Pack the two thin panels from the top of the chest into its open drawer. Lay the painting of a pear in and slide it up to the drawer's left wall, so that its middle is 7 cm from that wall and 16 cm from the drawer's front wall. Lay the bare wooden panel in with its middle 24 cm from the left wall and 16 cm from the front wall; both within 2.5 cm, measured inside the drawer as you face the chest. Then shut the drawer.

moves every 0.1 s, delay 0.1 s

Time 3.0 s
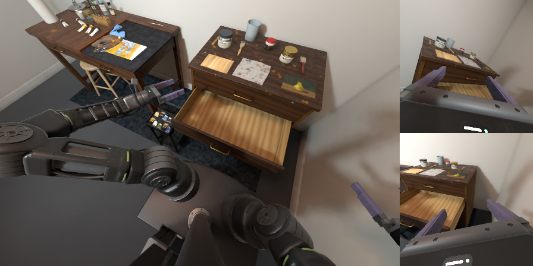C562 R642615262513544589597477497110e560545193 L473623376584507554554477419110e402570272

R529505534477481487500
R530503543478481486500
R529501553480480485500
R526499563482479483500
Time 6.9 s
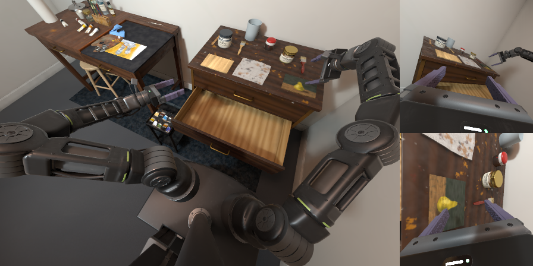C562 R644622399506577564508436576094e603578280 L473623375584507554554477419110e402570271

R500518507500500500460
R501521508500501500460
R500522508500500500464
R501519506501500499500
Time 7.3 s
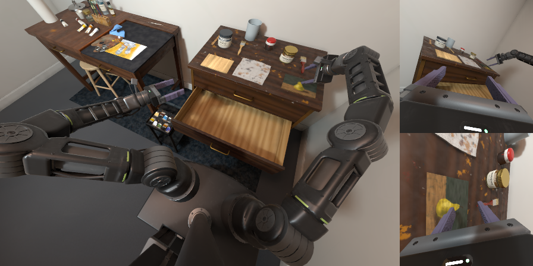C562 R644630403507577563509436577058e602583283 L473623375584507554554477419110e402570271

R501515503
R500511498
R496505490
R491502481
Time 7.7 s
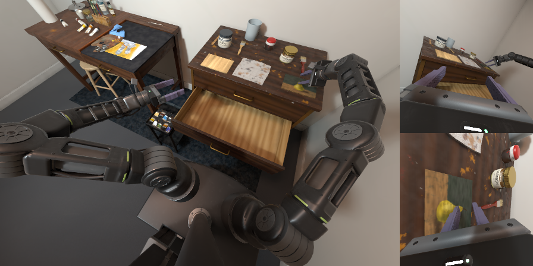C562 R644636404507576564508435576035e603585284 L473623375584507554554477419110e402570271

R489502477
R489502476
R488502476
R488502476
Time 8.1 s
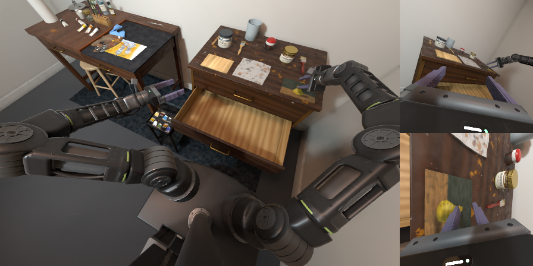C562 R639636395508576565508435575035e605573273 L473623376584507553553477419110e402570271

R488502476
R489502476
R489502475
R489502477
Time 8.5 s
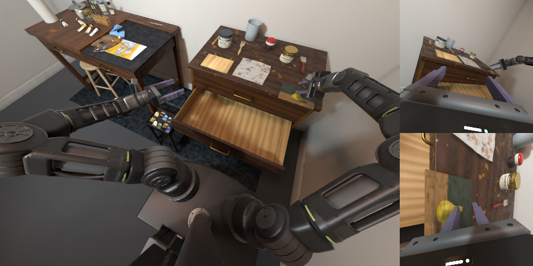C562 R634636385508576565508435575035e605564264 L473623376584507553553477419110e402570271

R493502485e501494489
hold
hold
hold
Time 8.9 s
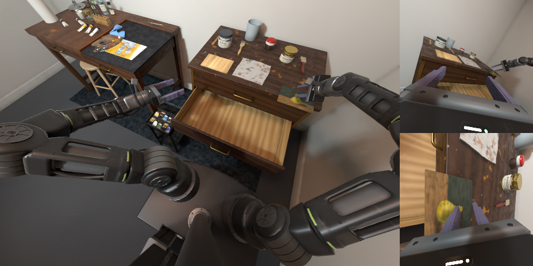C562 R632636381507576565508435576035e604561259 L473623376584507554554477419110e402570271

R499489496503500500500
R497478492507500500500
R495478484512500499500
R492489476516500498500
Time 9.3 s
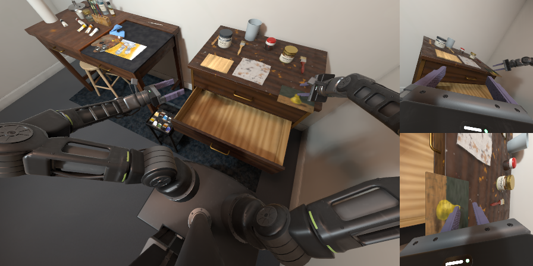C562 R631630379508571570508430571035e604558255 L473623376584507554554477419110e402570271

R491496473517500498500
R491500474516500498500
R491502473516501498500
R491501473516501498500e517514462
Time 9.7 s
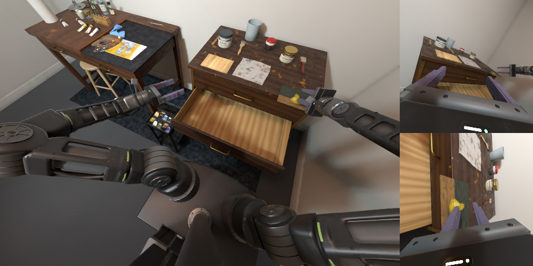C562 R628630367510552585506414551035e606555238 L473623376584507553553477419110e402570271

R491500473517500498500e517517465
R490501474518500498500e519522469
R492505478518500498500e524531475
R494510483518500498500e529542481
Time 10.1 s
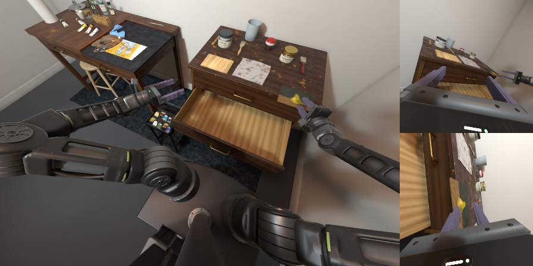C562 R624631355513529595503404528035e612561223 L473623376584507553553477419110e402570271

R497518493518501498500
R500525504517503498500
R502523514512506498500
R504513519506511499500
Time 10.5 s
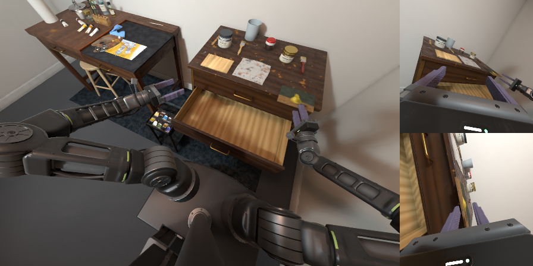C562 R623639354517504598501400504035e626583220 L473623376584507554554477419110e402570271

R506505521502514500500
R506501521500515500500
R507500519500514500500
R506500518500513500500
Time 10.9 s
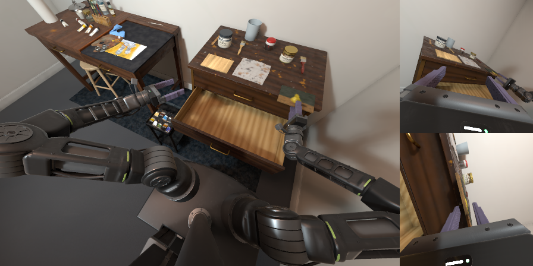C562 R625641363537500593500400500035e631594234 L473623376584507554554477419110e402570271

R504500512499509500500
hold
R500499499500501500500
hold
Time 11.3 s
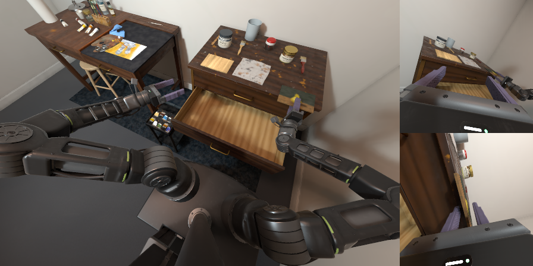C562 R627641367546500589500400500035e630598243 L473623376584507554554477419110e402570271

R500499500500500500465
hold
hold
hold
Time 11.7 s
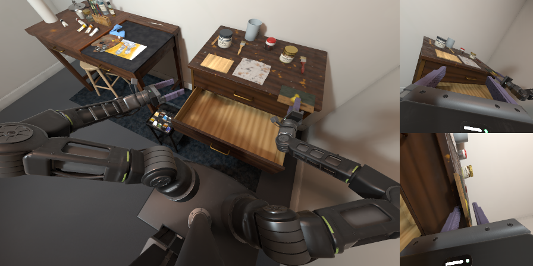C562 R627641368546500589500400500035e630598244 L473623376584507554554477419110e402570271

hold
hold
hold
hold
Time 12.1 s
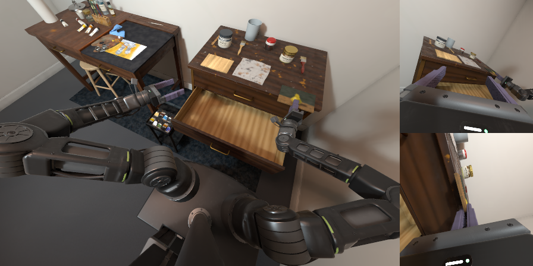C562 R627641368546500589500400500006e630598244 L473623376584507554554477419110e402570271

R499498499
R496489498500499500500
R491478496500497500500
R479480495500492500500
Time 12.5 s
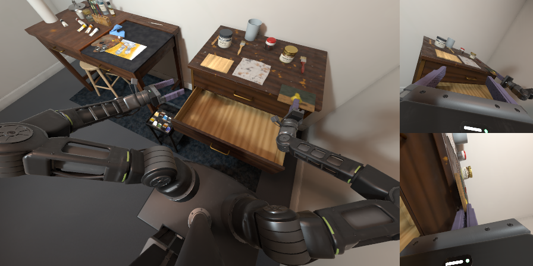C562 R626638367545501589500400501005e630596243 L473623376584507554554477419110e402570271

R465490496500485500500
R458497497500482500500
R456499497500481500500e501498486
R455499497499480500500e501500486
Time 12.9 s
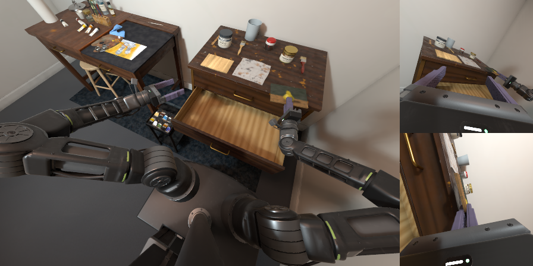C562 R610634366525501597500400501005e629589238 L473623376584507554554477419110e402570271

R455499497499480500500e501501489
R455500496500481500500
R456500496500481500500
R456500496499480500500
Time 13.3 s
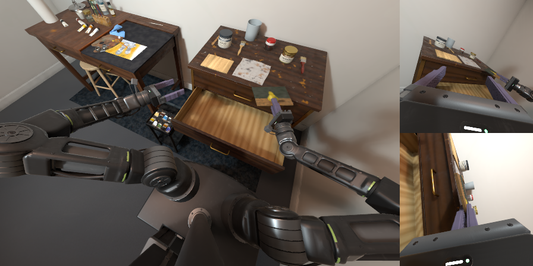C562 R591635364496503600499400503005e629590233 L473623376584507554554477419110e402570271

R455500495499480500500
R453501495499481500500
R450502496499481500500
R447505498499482500500
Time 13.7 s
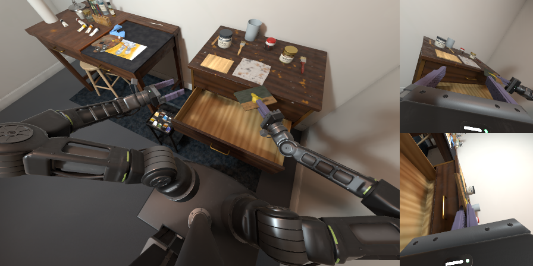C562 R570635362467505594498400504005e631595232 L473623376584507554554477419110e402570271

R444510500499483499500
R444513501499486499500
R444515502499488499500
R445516503499489499500
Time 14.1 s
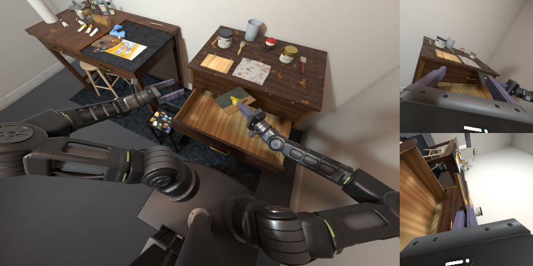C562 R546640362446507584496400505005e632604241 L473623376584507554554477419110e402570271

R446516503499489499500
R447518504498489499500
R449521507497489497500e483511542
R454526512496489495500e480511542
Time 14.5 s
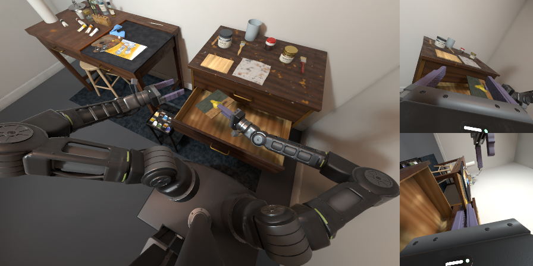C562 R522648364433510574493400507005e627611259 L473623376584507554554477419110e402570271

R460531518495489493500
R469536524493490491500
R479539529492492489500
R487541533492492488500
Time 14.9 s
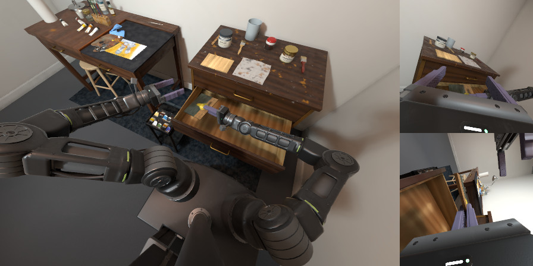C562 R505663373424524560480403513005e618619276 L473622376584507554554476419110e403569271

R492542535492493487500
R495543535491494487500
R495541534492494487500
R497541529493495489500
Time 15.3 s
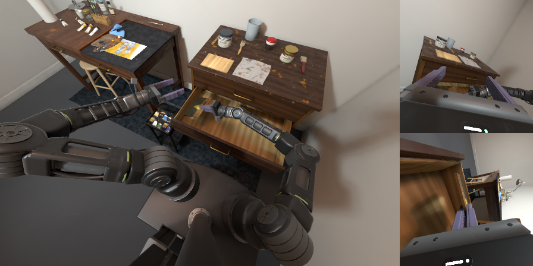C562 R501682388424546546460411522005e603633287 L473623376584507554554477419110e403569271

R498540523495496491500
R500538514497498494500
R501535505
R502527501e487511501
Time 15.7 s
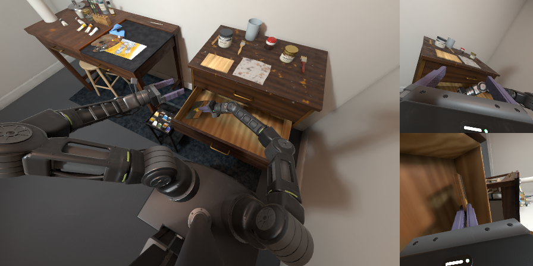C562 R499700396427557538449418525005e585638296 L473622375584507554554477419110e403569270

R501519500e490503502
R501510500
R501503499500500500500
hold
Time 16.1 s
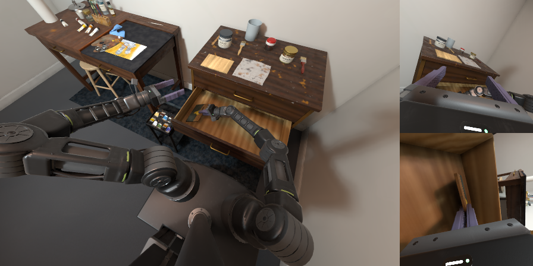C562 R499708397428557539449418525005e581642297 L473623375584507554554477419110e402570271

hold
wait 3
R500498500
hold
hold
